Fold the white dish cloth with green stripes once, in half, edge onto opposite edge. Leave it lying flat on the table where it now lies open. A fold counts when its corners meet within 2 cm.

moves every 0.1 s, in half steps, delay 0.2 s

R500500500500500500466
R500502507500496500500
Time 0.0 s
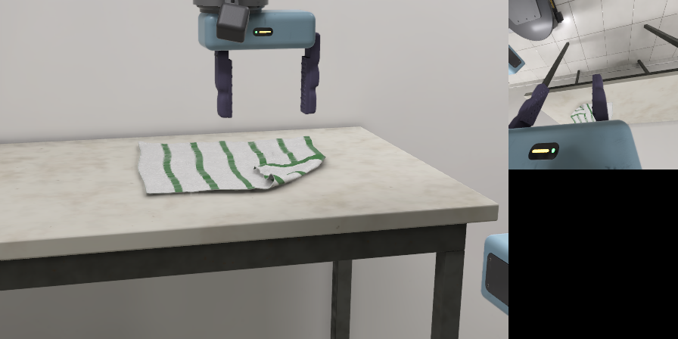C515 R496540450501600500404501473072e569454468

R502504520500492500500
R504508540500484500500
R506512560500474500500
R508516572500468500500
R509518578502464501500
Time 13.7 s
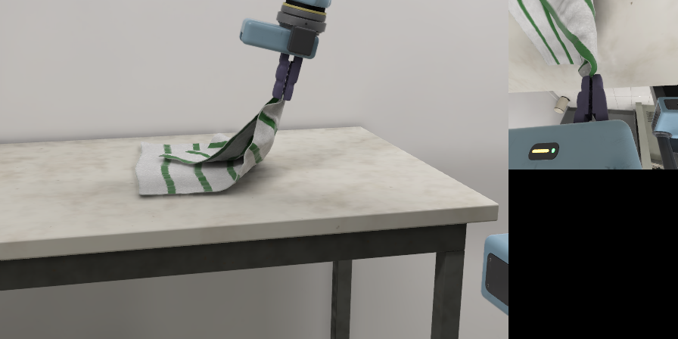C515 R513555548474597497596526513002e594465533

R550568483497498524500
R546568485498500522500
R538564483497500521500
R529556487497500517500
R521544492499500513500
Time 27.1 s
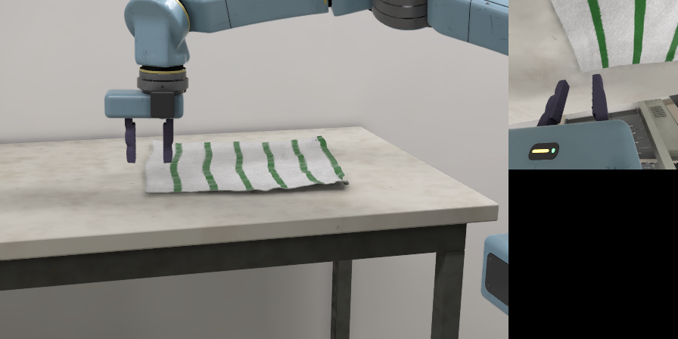C515 R470574536499600500600501510038e552511532

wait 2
R500508500
R500518500e503516507
R502530501
R502538501
R503532499
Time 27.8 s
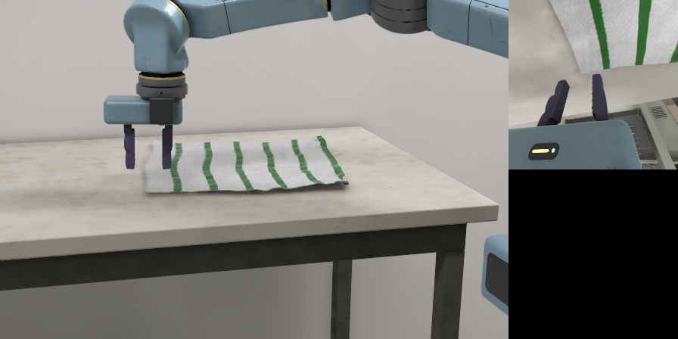C515 R470576536498600500600502510038e551513532

R503520499
R502508501
hold
hold
R500500500
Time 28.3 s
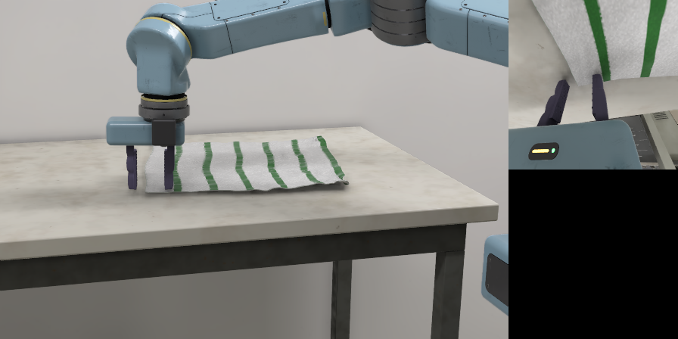C515 R470583536498600500600502510038e552517533

hold
R500504500
R500506500
R500506500
R500506500
R500508500
R500508500
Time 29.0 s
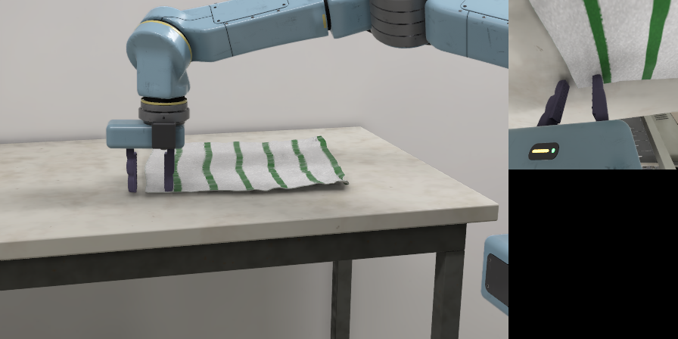C515 R470584536498600500600502510038e551517533

hold
hold
R500508500498498499462
hold
R500508500500500500500
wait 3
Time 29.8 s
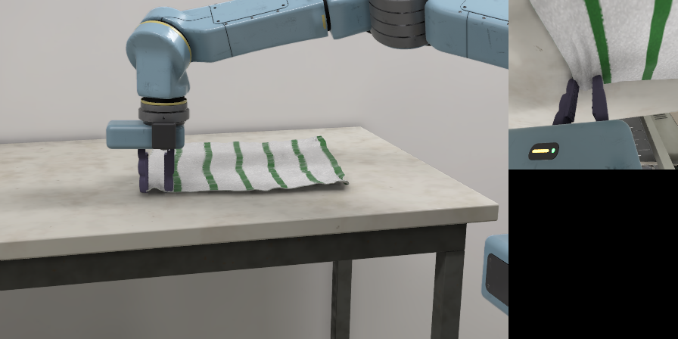C515 R470584536498600499599502510015e551517533

hold
R500508500
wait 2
R501494505499500502500
R504478512500500504500
R510450522500500507500
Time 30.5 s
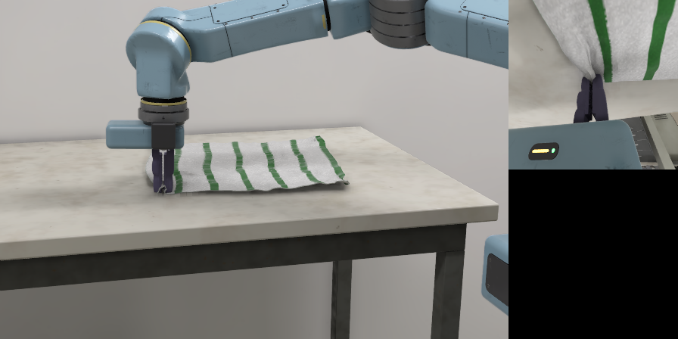C515 R470584536498600499599502510002e552517534

R517428531500500512500
R524422542499500513500
R534432553498502515500e560464543
R545462564497510512500e570482551
R557490576495520509500
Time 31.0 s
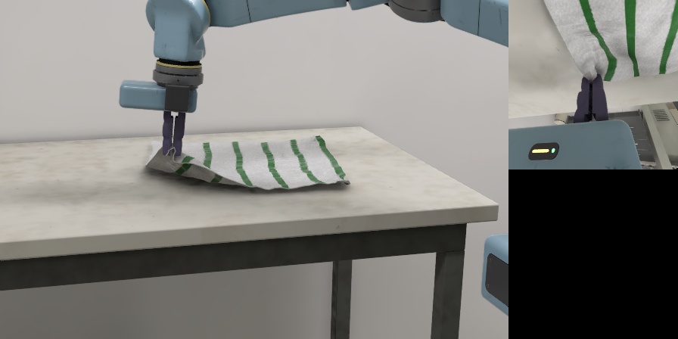C515 R474570543490600499599510510002e559508539

R559508577494522506500
R562514576494522506500
R567516575495524504500
R569514567495524504500e570508539
R577508555497522505500e582502538
